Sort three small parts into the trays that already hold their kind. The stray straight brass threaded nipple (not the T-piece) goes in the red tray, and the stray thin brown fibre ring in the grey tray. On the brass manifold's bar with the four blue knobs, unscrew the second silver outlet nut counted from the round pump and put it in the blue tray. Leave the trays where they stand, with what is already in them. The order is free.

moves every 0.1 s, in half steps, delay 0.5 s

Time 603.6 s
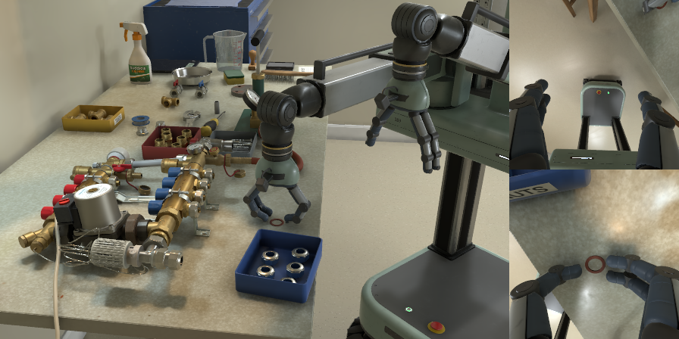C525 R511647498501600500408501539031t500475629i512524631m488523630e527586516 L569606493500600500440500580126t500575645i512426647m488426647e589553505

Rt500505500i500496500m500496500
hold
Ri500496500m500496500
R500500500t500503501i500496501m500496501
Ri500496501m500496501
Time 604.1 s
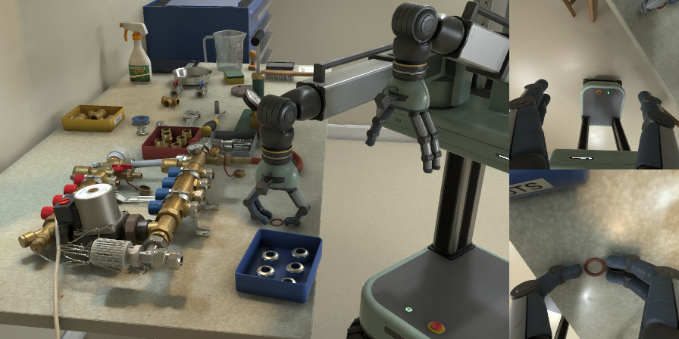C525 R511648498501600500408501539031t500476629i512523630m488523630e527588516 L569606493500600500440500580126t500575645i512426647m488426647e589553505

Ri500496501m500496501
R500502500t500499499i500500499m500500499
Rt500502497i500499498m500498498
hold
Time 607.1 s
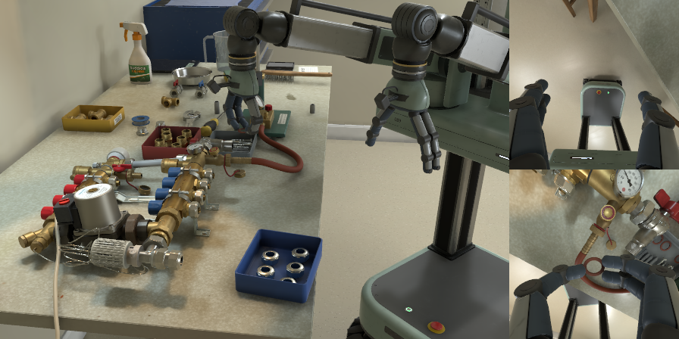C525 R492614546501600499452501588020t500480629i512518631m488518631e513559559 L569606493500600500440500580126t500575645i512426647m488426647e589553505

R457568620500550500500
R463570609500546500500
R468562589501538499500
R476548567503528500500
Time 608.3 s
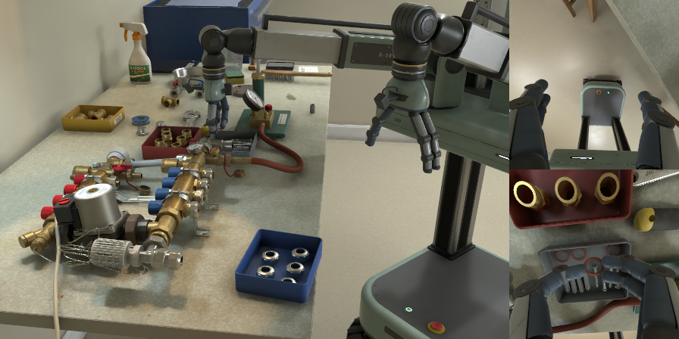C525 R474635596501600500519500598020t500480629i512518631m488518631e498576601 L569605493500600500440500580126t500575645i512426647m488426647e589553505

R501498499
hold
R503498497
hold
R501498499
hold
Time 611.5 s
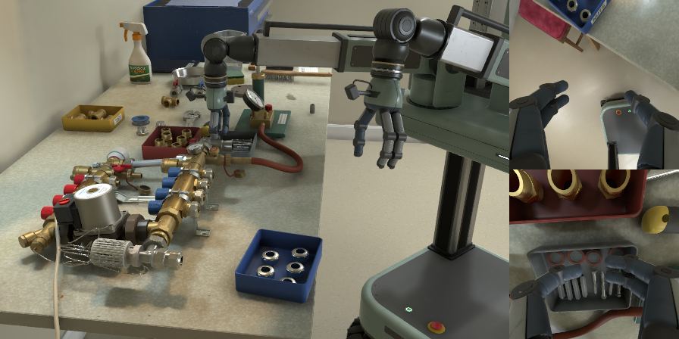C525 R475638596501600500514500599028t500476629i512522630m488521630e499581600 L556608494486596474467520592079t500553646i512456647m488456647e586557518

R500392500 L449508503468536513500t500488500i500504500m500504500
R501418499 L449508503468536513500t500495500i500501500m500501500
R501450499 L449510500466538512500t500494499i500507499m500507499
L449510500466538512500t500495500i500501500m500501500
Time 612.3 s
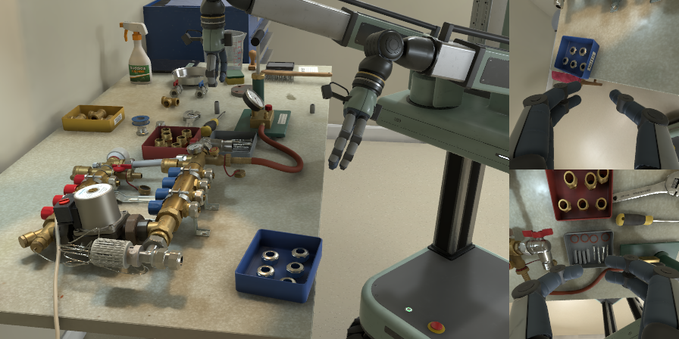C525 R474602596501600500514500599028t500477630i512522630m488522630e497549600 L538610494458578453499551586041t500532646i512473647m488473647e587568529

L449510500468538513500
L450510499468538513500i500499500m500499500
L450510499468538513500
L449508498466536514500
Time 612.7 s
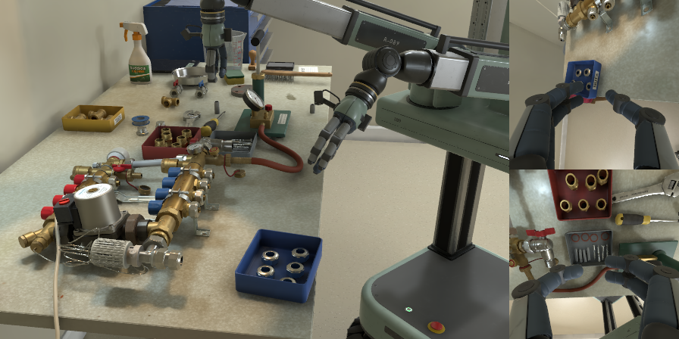C525 R474600596501600500514500599028t500477630i512522630m488522630e497546600 L530612494444566450512567574032t500525645i512476646m488476646e587575531

L449508498466536514500
L449510498468536513500
L449510500468538513500
L448510499468538513500
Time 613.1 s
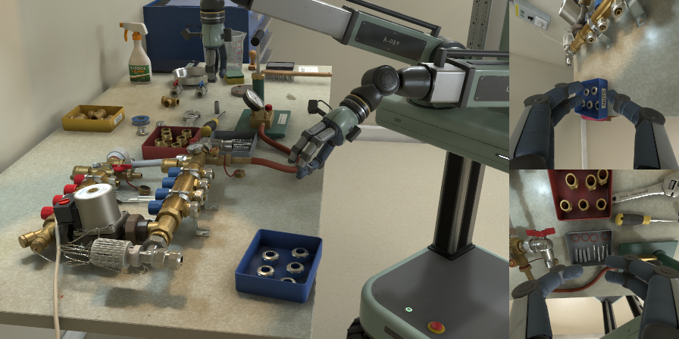C525 R474600596501600500514500599028t500477630i512522630m488522630e497546600 L522613494432554451520578559034t500526645i512475646m488475646e588583531

L452508497469534512500
L456506496472532511500
L460506497473528510500
L462506496473528510500
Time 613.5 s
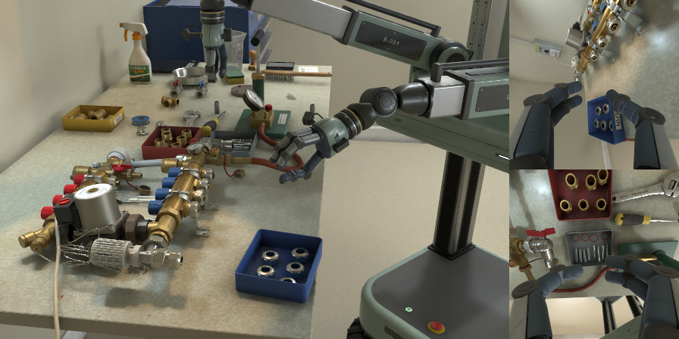C525 R474600596501600500514500599028t500477630i512522630m488522630e497547600 L512615494417539459524590537034t500526645i512475646m488475646e587590528

L460506497475528509500
L459506496473530510500
L452504497472532511500
L449504498468534513500
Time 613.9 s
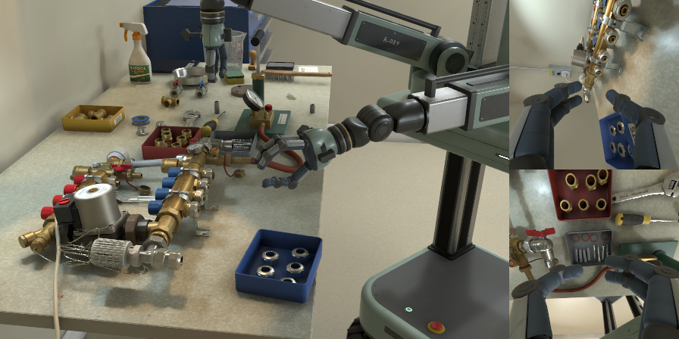C525 R474600596501600500514500599028t500477630i512522630m488522630e497547600 L504616494409528470524596517034t500526645i512475646m488475646e584597522

L448504496466536514500
L448504496466536514500
L450506496469536514500
L456504496472530511500
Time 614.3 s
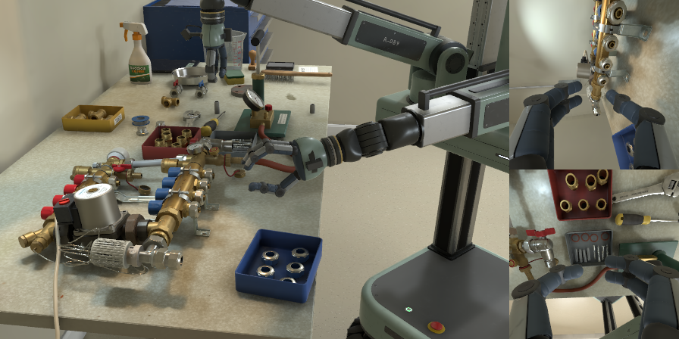C525 R474600596501600500514500599028t500477630i512522630m488522630e497547600 L498618494404520482521598500034t500526645i512475646m488475646e580602516

L466502497477524509500
L479500499486516506500
L490500499
hold
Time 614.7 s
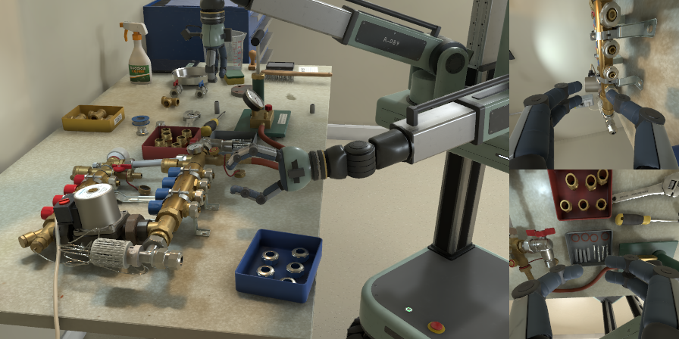C525 R474600596501600500514500599028t500477630i512522630m488522630e497547600 L489619494401511498512597479034t500526645i512475646m488475646e573608507

hold
hold
Rt500492500i500509500m500509500 L494518500
Rt500487506i500521514m500521514 L486538500
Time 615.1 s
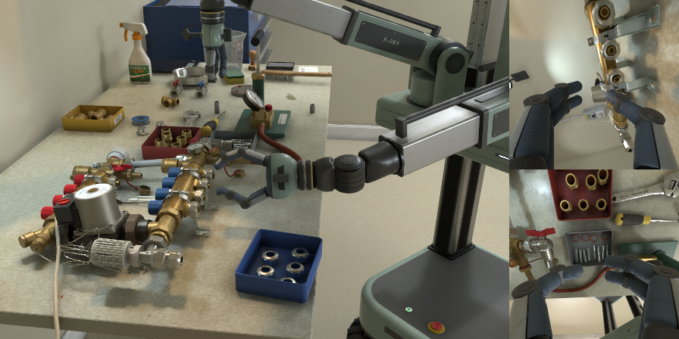C525 R474600596501600500514500599028t500477630i512522630m488522630e497547600 L484619494401507509504594467034t500526645i512475646m488475646e566611500

Rt500483513i500517514m500517514 L480556500
Rt500485513 L480560500497500500500
Ri500505504m500504504 L482546502489500500500
L483530500477502503500
Ri500502501m500502501 L482512502466502503500
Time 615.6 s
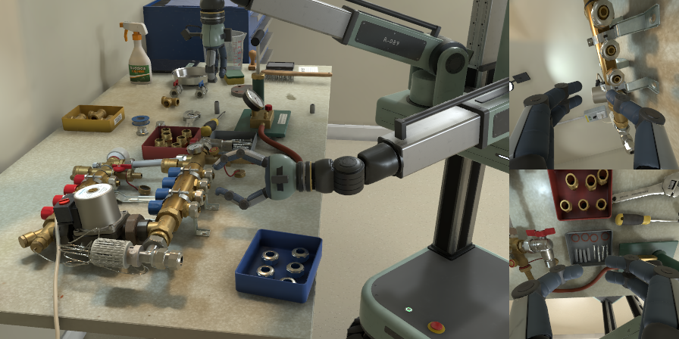C525 R474600596501600500514500599028t500477630i512522630m488522630e497547600 L483620494401507511503594466034t500526645i512475646m488475646e566612499

L479504502459504505500
L477500503458504503500
L477500503459504505500
L483500503468502504500
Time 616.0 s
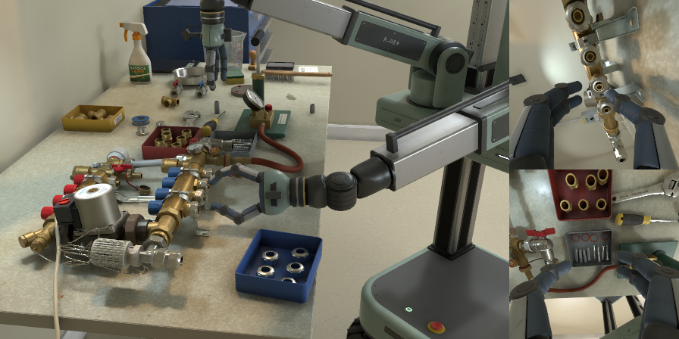C525 R474600596501600500514500599067t500457644i512541644m488541644e497547600 L480629494401507511503594465034t500526645i512475646m488475646e562619498

L487498501476502504500
L493498501486500503500
hold
hold
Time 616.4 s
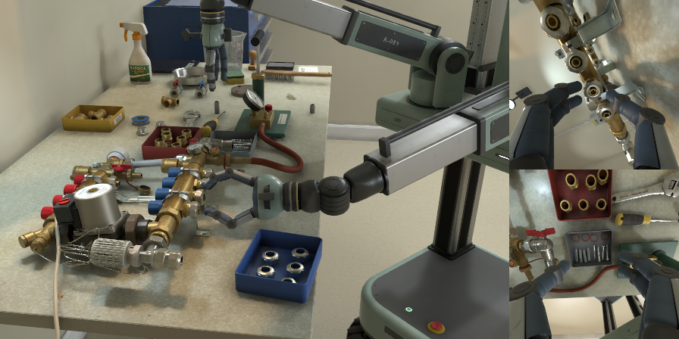C525 R474600596501600500514500599070t500456644i512543645m488543645e497547600 L477631494401507511500585447034t500526645i512475646m488475646e559621498

hold
hold
hold
hold
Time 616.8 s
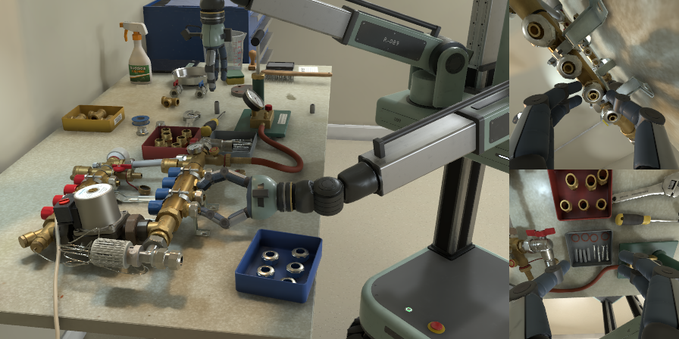C525 R474600596501600500514500599070t500456644i512543645m488543645e497547600 L474631494401507511498575434034t500526645i512475646m488475646e557621498

L501496499
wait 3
Lt500495500i500504500m500504500
L501498499501500499500
Lt500495500i500504500m500504500
Lt500501500i500504500m500504500
L501498501t500501500i500504500m500504500
L501498501506500500500t500495499i500502500m500502500
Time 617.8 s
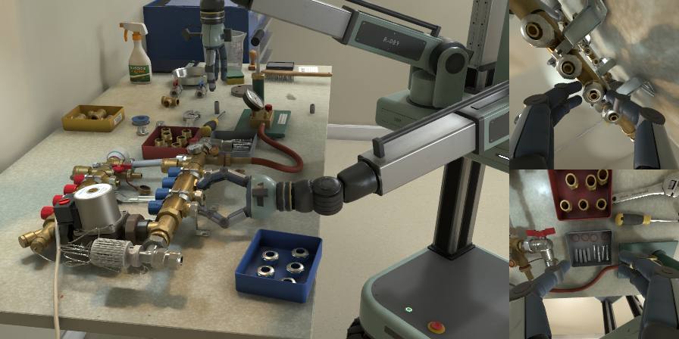C525 R474600596501600500514500599070t500456644i512543645m488543645e497547600 L474631494401507511498575434034t500526645i512475646m488475646e557621499

L500498500521498498500t500486495i500508497m500508497
L500498500545496494500t500478491i500515494m500514494
L500498500582494491500t500476489i500517493m500516493
L501498501614492487500t500477490i500517494m500516494
L501498501637490486500
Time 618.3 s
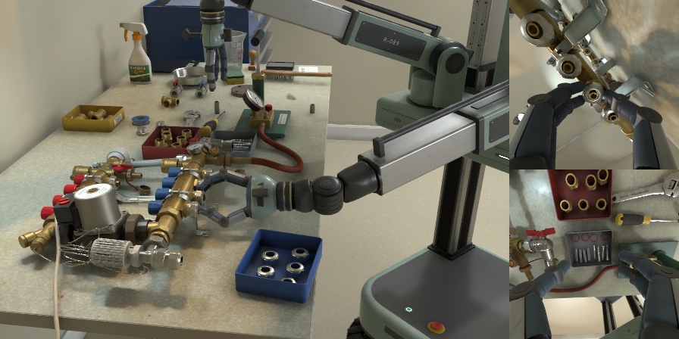C525 R474600596501600500514500599070t500456644i512543645m488543645e497547600 L474631494401507511498575434027t500524646i512479647m488480646e557621498

L501496501647490485500
L501496501650490485500
L503496500643490484500
L501496499605492488500
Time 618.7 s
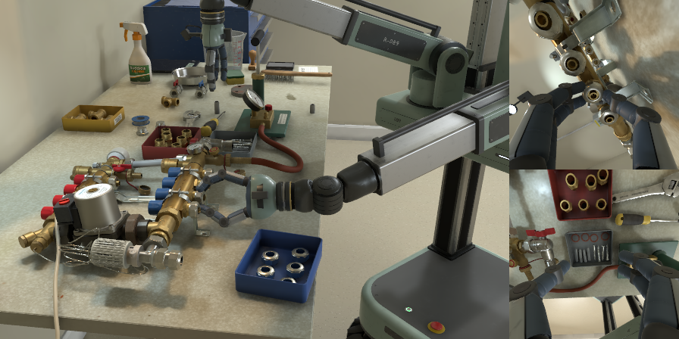C525 R474600596501600500514500599070t500456644i512543645m488543645e497547600 L474631494401507510501587450023t500521645i512480646m488482645e557621499

hold
L501496499524498498500
hold
hold
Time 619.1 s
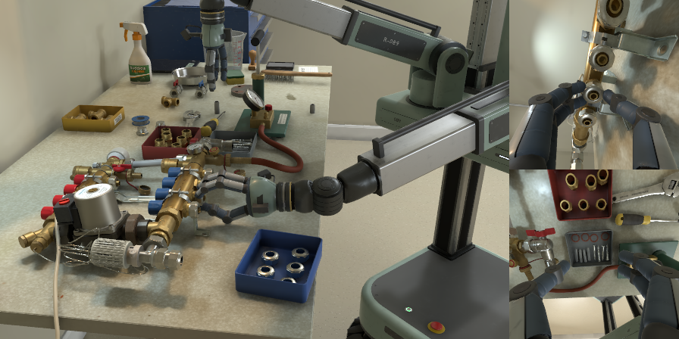C525 R474600596501600500514500599070t500456644i512543645m488543645e497547600 L474631494401507511509597524022t500521645i512480646m488482645e557621499

hold
Lt500488496i500509498m500507498
L500494500t500499500i500501500m500501500
L499494499497500500500t500502500i500498500m500498500
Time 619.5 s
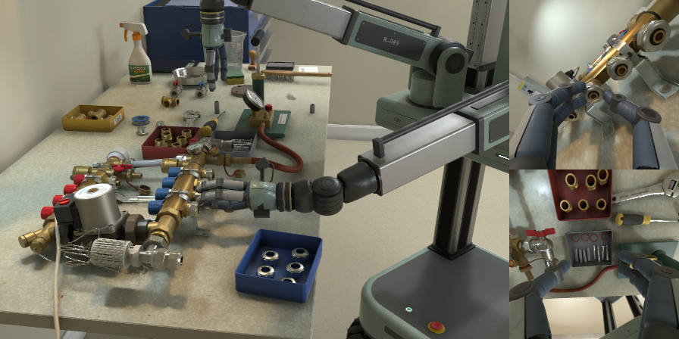C525 R474600596501600500514500599070t500456644i512543645m488543645e497546600 L474631495401507511512575565022t500521645i512481646m488482646e557621499

L499496499494500500500t500503500i500496500m500496500
L500498500477502503500
L500498500455502506500
L501498501418506509500
L500498500386508513500
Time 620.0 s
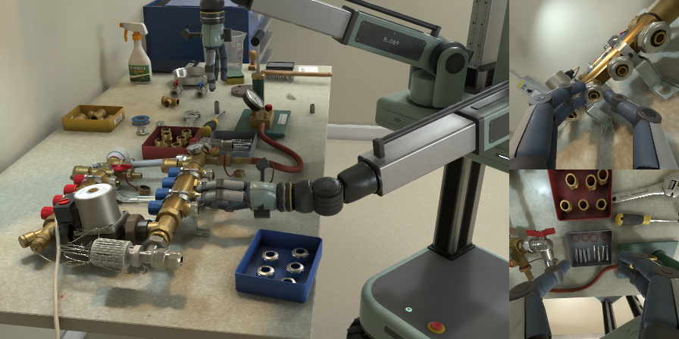C525 R474600596501600500514500599070t500456644i512543645m488543645e497546600 L474631494401507511512575565025t500523645i512480646m488482646e557621498

L501498501364510515500
L501498499354510517500i500499500m500498500
L501498499352510517500
L501498499357510516500
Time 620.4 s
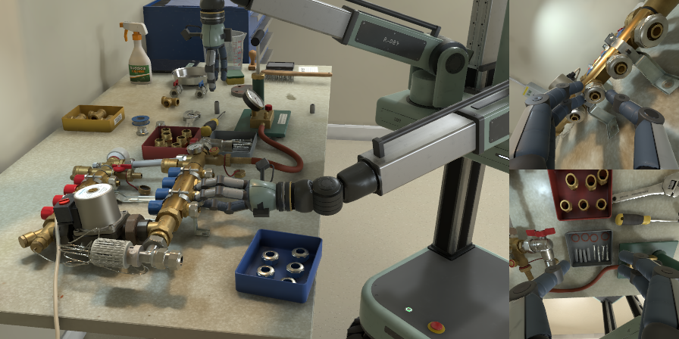C525 R474600596501600500514500599070t500456644i512543645m488543645e497547600 L474631494401507511511584554031t500525645i512476646m488478646e556621498

L500498500395508512500t500501500m500499500
L500498500439504507500m500499500
Li500499500m500499500
Lt500501500
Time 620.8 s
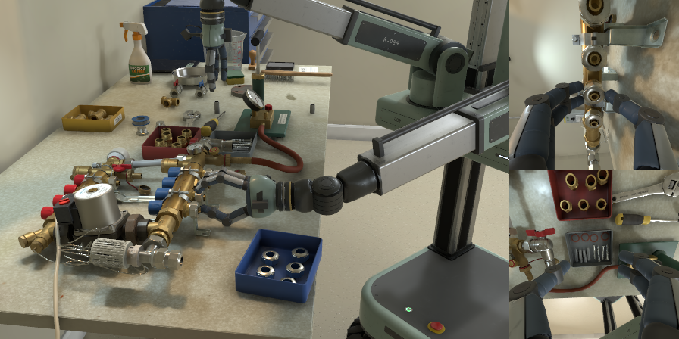C525 R474600596501600500514500599070t500456644i512543645m488543645e497547600 L474631494401507511505599484031t500525645i512476646m488477646e556621498

hold
Lm500499500
Lt500495500i500504500m500504500
L503498500
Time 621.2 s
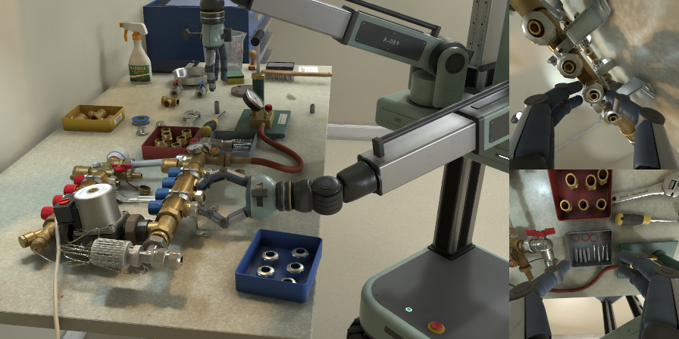C525 R474600596501600500514500599070t500456644i512543645m488543645e497547600 L474631494401507511498576435033t500526645i512475646m488476646e556621498

Li500504500
L503498500503500500500t500499500i500499500m500499500
L500498500513500499500t500496499i500502500m500501500
L500498500532498496500t500491497i500505499m500505499
L500498500564496493500t500487495i500509497m500509497
L501496501599492488500
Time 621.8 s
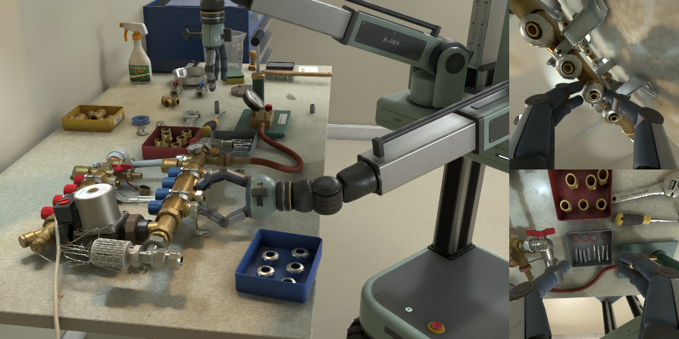C525 R474600596501600500514500599070t500456644i512543645m488543645e497547600 L474631494401507511498575433029t500524645i512477646m488478646e556621499

L501496501627490485500t500487496i500509498m500509498
L503496500643490484500m500508498
L503496500648490483500i500508498
L501496499650488485500
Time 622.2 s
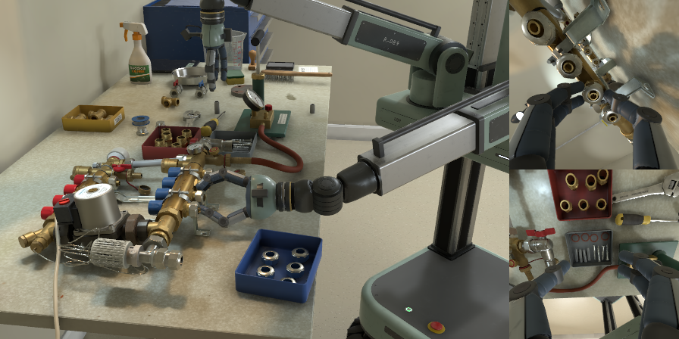C525 R474600596501600500514500599070t500456644i512543645m488543645e497547600 L474631494401507511499578438026t500522645i512479646m488479646e556621498

L501496499626490486500
L501496499582494491500
hold
hold
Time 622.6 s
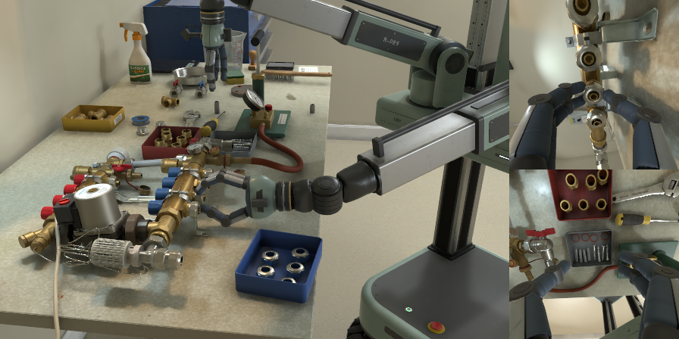C525 R474600596501600500514500599070t500456644i512543645m488543645e497547600 L474631494401508511507600494024t500522645i512480646m488481646e556621499

hold
hold
Lt500490497i500506499m500505499
L501496499496498501500t500497499i500502499m500502499
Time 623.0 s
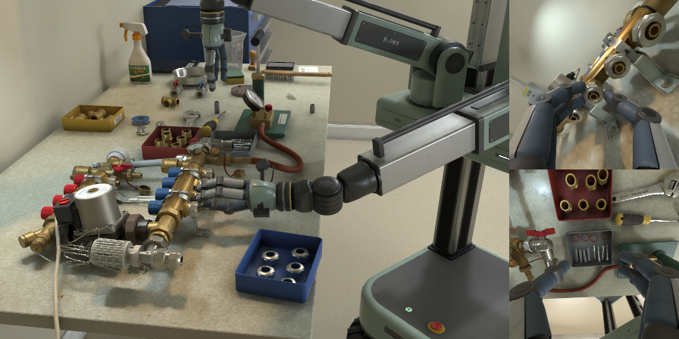C525 R474600596501600500514500599070t500456644i512543645m488543645e497546600 L474631495401507511512581557024t500522645i512481646m488481646e557621499

L501496499477500503500t500501500i500499500m500499500
L501496499452502506500t500503500i500497500m500497500
L500496500417506510500t500503500i500496500m500496500
L500498500386508513500
L500498500364510515500
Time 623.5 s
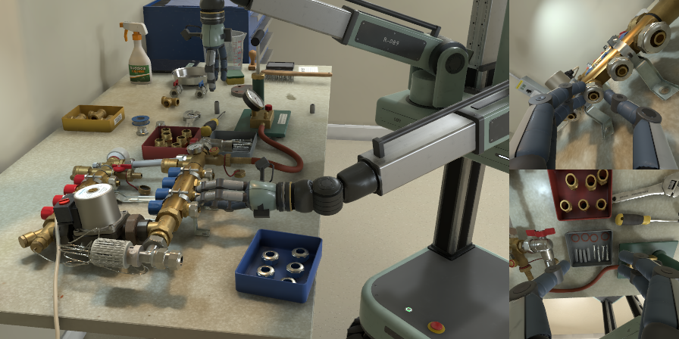C525 R474600596501600500514500599070t500456644i512543645m488543645e497547600 L474631495401507511513575565024t500522645i512480646m488481646e557621498

L500500500354510517500i500498500m500498500
L501498499350510518500
L501498499357510516500m500498501
L501498499394508511500
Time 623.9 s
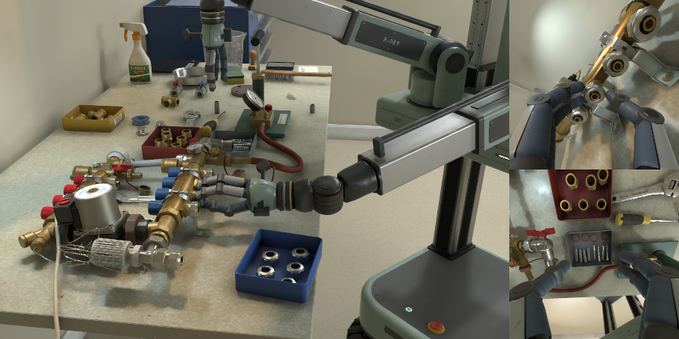C525 R474600596501600500514500599070t500456644i512543645m488543645e497547600 L474631494401507511511590542031t500526646i512478646m488478646e557621499

hold
L500498500476502502500i500499500
L501498501493500501500
hold
